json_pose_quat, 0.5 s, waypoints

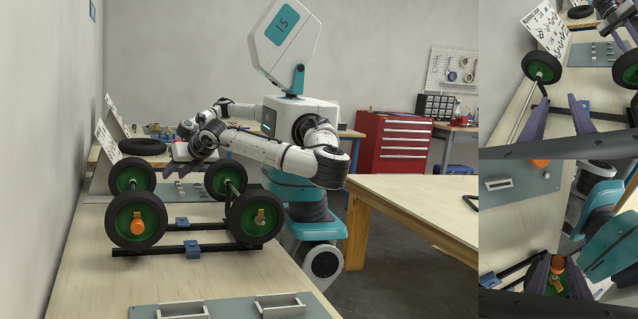R 284 -96 125, -53 65 -54, -76 -8 64, 31. L 471 196 201, 35 -71 -61, -92 -39 -7, 41. Base. Camera 507 1422 533, -18 -96 -22, -98 17 8
{"right": {"position": [0.284, -0.096, 0.125], "rotation": [0.007, -0.560, 0.678, 0.477], "gripper": 0.031}, "left": {"position": [0.471, 0.196, 0.201], "rotation": [0.214, 0.741, -0.507, 0.385], "gripper": 0.041}, "base": [0.000, 0.000, 0.000]}

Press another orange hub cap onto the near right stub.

{"right": {"position": [0.289, -0.066, 0.135], "rotation": [0.006, -0.559, 0.678, 0.477], "gripper": 0.001}, "left": {"position": [0.471, 0.197, 0.201], "rotation": [0.213, 0.739, -0.510, 0.385]}}
